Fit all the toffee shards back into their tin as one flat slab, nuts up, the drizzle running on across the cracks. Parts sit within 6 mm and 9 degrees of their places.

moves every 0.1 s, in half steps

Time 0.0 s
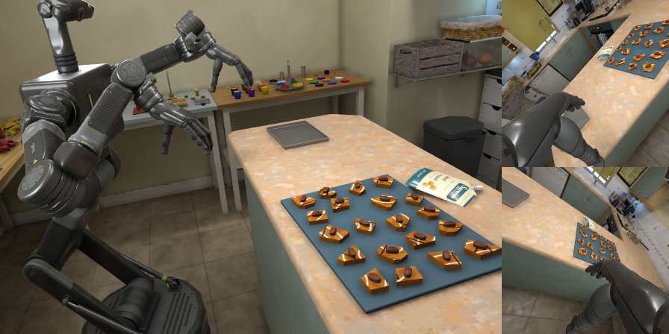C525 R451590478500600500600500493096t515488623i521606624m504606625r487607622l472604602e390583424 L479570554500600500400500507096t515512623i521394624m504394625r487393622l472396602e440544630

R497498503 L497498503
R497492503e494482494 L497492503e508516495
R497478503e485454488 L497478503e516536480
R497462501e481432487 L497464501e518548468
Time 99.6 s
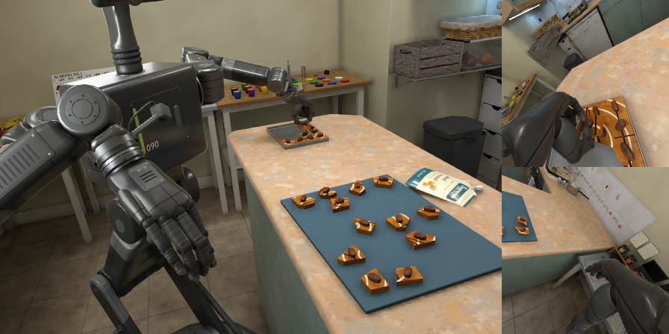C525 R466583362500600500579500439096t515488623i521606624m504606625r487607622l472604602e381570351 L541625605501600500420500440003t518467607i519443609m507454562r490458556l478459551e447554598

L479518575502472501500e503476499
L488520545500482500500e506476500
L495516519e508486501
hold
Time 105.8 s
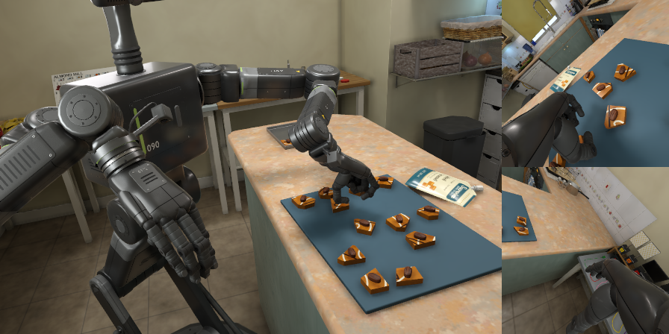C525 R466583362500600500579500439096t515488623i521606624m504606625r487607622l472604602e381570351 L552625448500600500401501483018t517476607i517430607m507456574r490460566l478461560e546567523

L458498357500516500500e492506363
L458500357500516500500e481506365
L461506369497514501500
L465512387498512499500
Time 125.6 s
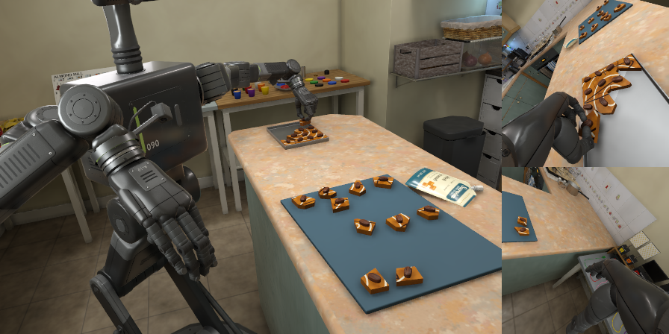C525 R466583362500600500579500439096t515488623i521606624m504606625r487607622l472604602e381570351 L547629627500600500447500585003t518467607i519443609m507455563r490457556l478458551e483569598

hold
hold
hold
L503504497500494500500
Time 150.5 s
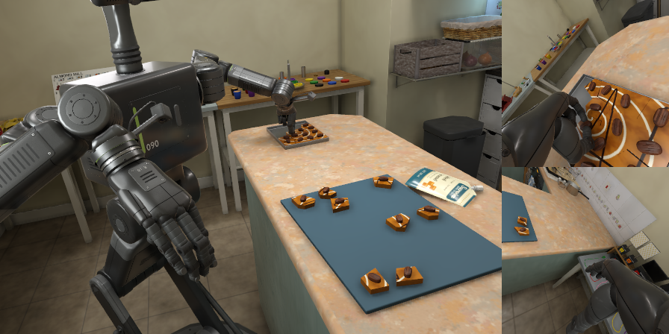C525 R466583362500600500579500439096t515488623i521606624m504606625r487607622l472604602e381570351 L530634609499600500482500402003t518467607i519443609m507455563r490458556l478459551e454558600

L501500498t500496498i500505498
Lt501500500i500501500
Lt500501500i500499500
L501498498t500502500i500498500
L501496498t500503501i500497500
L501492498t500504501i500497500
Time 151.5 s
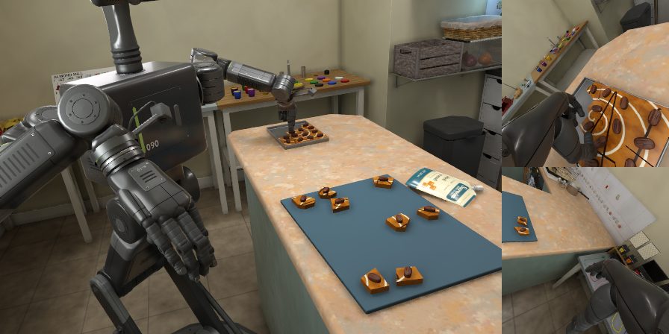C525 R466583362500600500579500439096t515488623i521606624m504606625r487607622l472604602e381570351 L532629606500600500480500402019t517477607i517430608m507456569r490460561l478460555e454556600

L546470404500524500500m500500505r500500504l500500502
L555482378500530500500m500500504r500499503e566504505
L561492363500536500500r500500502l501500502e585514501
L562496359500538500500r500500502e597514497
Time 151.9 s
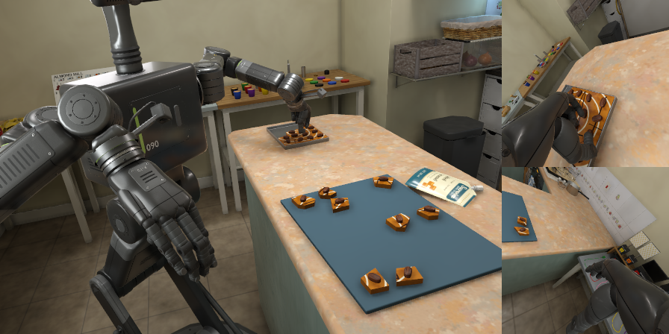C525 R466583362500600500579500439096t515488623i521606624m504606625r487607622l472604602e381570351 L542626583500600501460500408019t517477607i517430608m507456574r490460565l478460558e465556600

L560498360500536500500l500500502e608512490
L558496357498536499500l500500501e618510479
L555498356498536499500e622510470
L553498355500538500500l501501501e625510460
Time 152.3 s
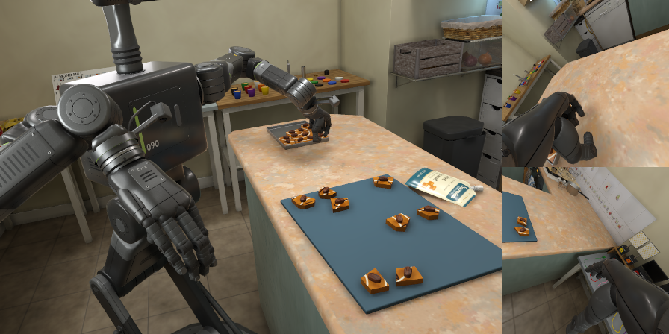C525 R466583362500600500579500439096t515488623i521606624m504606625r487607622l472604602e381570351 L553626556500600500439500420019t517477607i517430608m507456574r490460566l478460559e488558597

L548500356500538500500
L546496355500538500500
L543498354498536499500
L538498354498536499500
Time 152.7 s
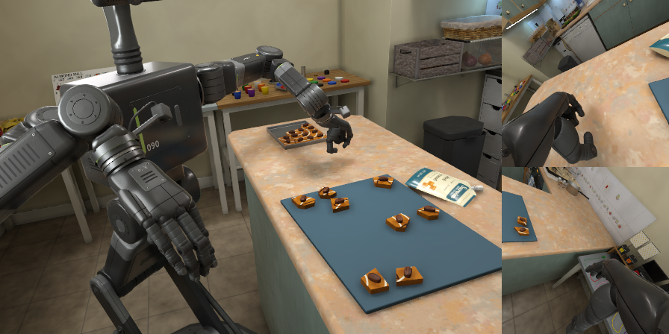C525 R466583362500600500579500439096t515488623i521606624m504606625r487607622l472604602e381570351 L562626529500600500422500438019t517477607i517430608m507456574r490460566l479461560e511559586

L533498352500536500500
L529498351500538500500
L524498351500538500500
L519498349498538499500e576494396
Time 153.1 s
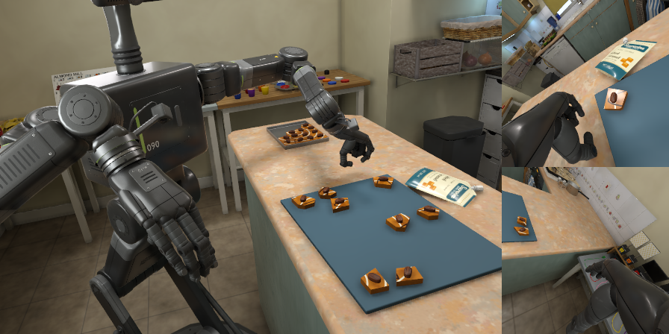C525 R466583362500600500579500439096t515488623i521606624m504606625r487607622l472604602e381570351 L568626500500600501409500459019t517477607i517430608m507456574r490460566l479461560e530559568

L514498350498538499500e566494390
L511496348498538499500e558496389
L505498351500538500500e547502389
L503500352500538500500e539502388
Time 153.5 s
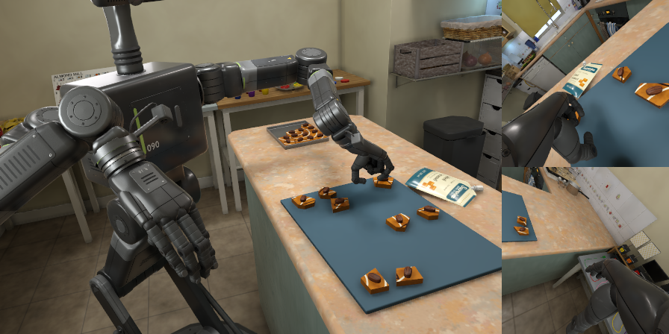C525 R466583362500600500579500439096t515488623i521606624m504606625r487607622l472604602e381570351 L570626471500600501401500483019t517477607i517430608m507456574r490460566l479461560e542559547

L500496349498538499500e530502383
L495496349498536499500e522502382
L491498350498536499500e513504388
L488498351498536499500e505504387
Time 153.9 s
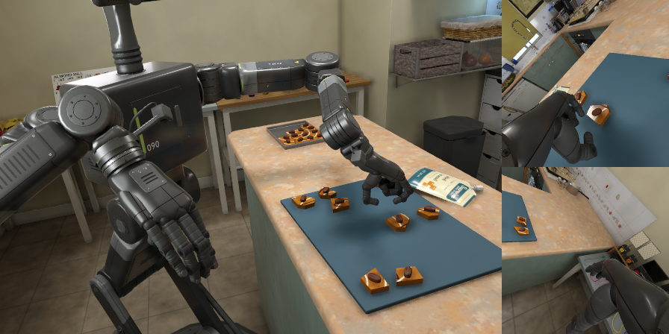C525 R466583362500600500579500439096t515488623i521606624m504606625r487607622l472604602e381570351 L569625442500600501400500508019t517477607i517430608m507456574r490460566l479461560e547559524

L488498353498536499500e498504384
L485498354498536499500e490504388
L483498355498536499500e482508387
L482500357498536499500e473510386
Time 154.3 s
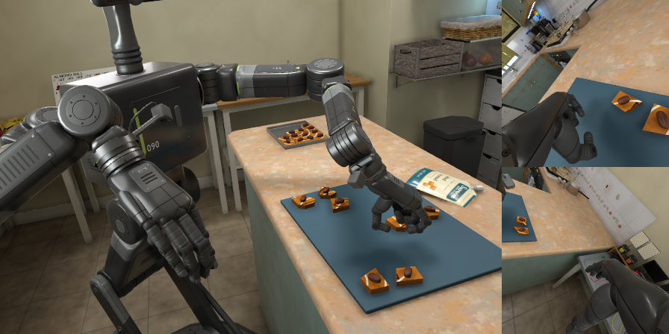C525 R466583362500600500579500439096t515488623i521606624m504606625r487607622l472604602e381570351 L566626413500600501405499531019t517477607i517430608m507456574r490460566l479461560e545560502

L485508373498532499500
L488516398498526499500
L492520433498516499500
L497522467498508499500
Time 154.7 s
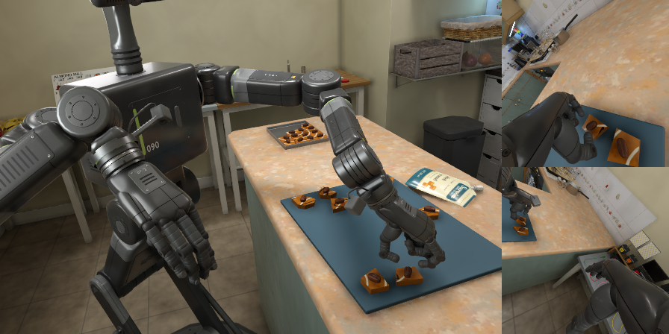C525 R466583361500600500579500439096t515488623i521606624m504606625r487607622l472604602e381570351 L564629394500600501411499546019t517477607i517430608m507456574r490460566l479461560e539563485

L500514494
L501506503498502499500
hold
hold
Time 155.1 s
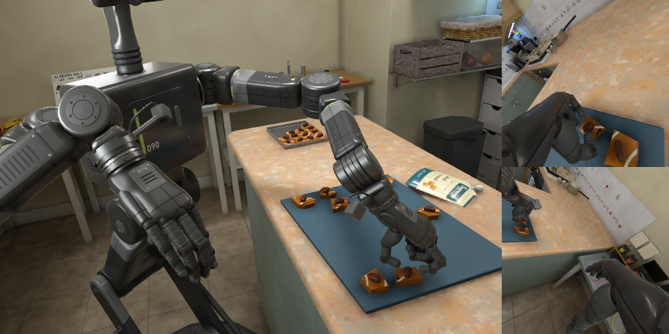C525 R466583362500600500579500439096t515488623i521606624m504606625r487607622l472604602e381570351 L564630394500600500412500547019t517477607i517430608m507456574r490460566l479461560e539565484

hold
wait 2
L500498506
L499498508
hold
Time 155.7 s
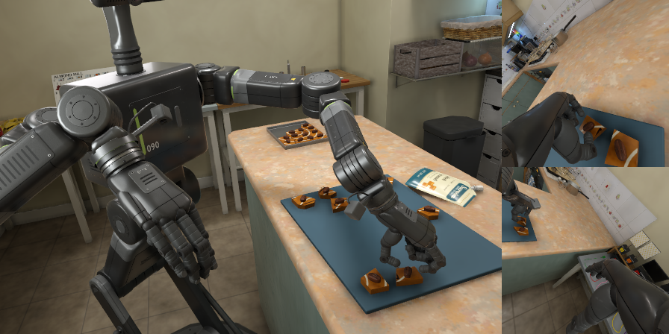C525 R466583362500600500579500439096t515488623i521606624m504606625r487607622l472604602e381570351 L564631394500600500412500547019t517477607i517430608m507456574r490460566l479461560e539565484

hold
hold
L501508503t500496500i500504500
L501516504t500495500i500505500
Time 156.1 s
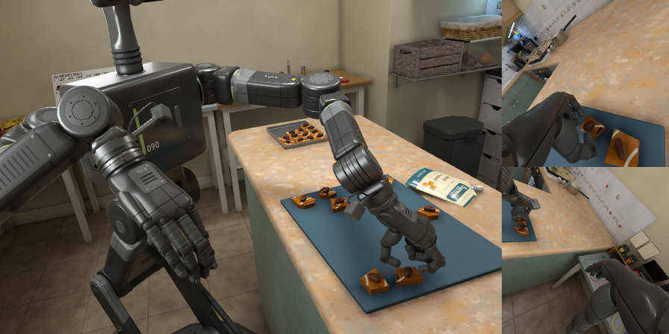C525 R466583362500600500579500439096t515488623i521606624m504606625r487607622l472604602e381570351 L564631394500600500411500547016t517475607i517432608m507456574r490460566l479461560e539565484

L501518504i500505500
Li501505500
Lt501498500i501505500
Li501505500
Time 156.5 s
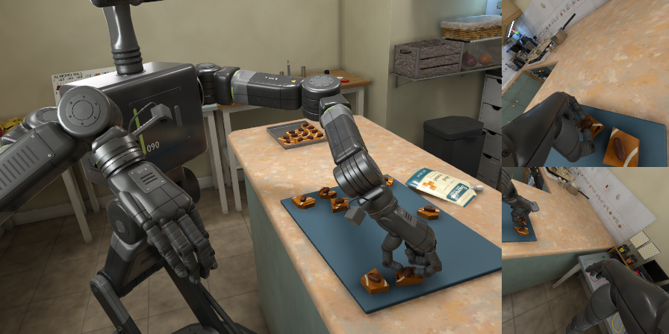C525 R466583362500600500579500439096t515488623i521606624m504606625r487607622l472604602e381570351 L564633395500600500411500547009t518471607i518438608m507456574r490460566l479461560e539566484

Lt500497500i500505500
Lt500496500i500505500
Lt500496500i501505500
Li500503500
Lt500499498i500503498r500500499l500500499
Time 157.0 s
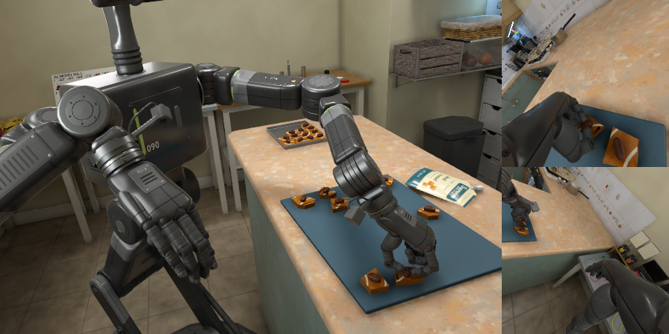C525 R466583362500600500579500439096t515488623i521606624m504606625r487607622l472604602e381570351 L564633395500600500411500547003t518468607i519443609m507456574r490460566l479461560e539566484

L501492504t501496497i501505496m500500497r500500497l500500498
L501482504t501493496i502507495l501500497
L500466517501496498500m500500497r500500497
L499454544501490498500t500492496i501509495m500500497r500500497l501499497e517468536
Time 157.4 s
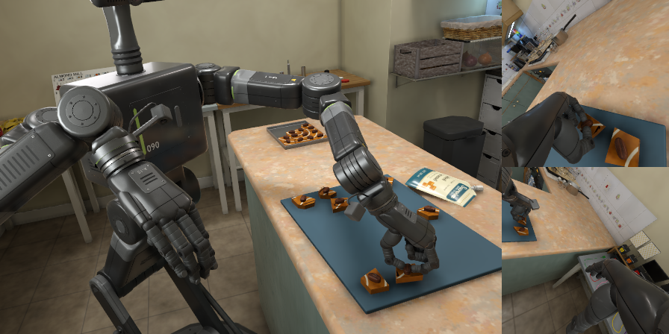C525 R466583362500600500579500439096t515488623i521606624m504606625r487607622l472604602e381570351 L564631395500600500411500546003t518467606i519443608m507456571r490460563l479461557e539565485

L501454584500482500500m500500497r500500497e528464563
L502466618499476502500m500500497r500500497l500500498e532470593
L502484641499472502500m500500497r500500497l500500498e530482609
L503492650500470500500e523488617
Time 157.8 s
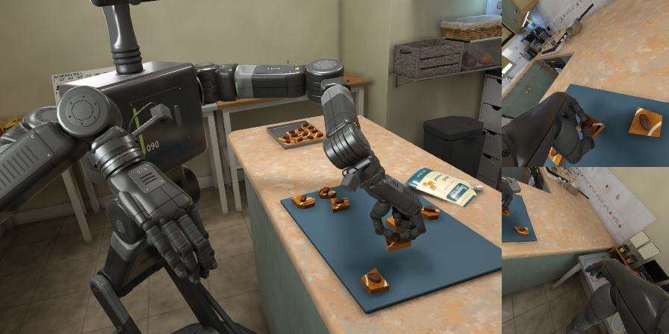C525 R466583362500600500579500439096t515488623i521606624m504606625r487607622l472604602e381570351 L564624414500600500406500533003t518467607i518443608m507456567r490460560l479461554e545559501

L501498654500468500500m500500497r500499497l500499498e515494616
L500498653502468501500e507494615
L498500651502470501500m500500497e498500616
L498500651502470501500m500499498r500499499l500499499e490496620
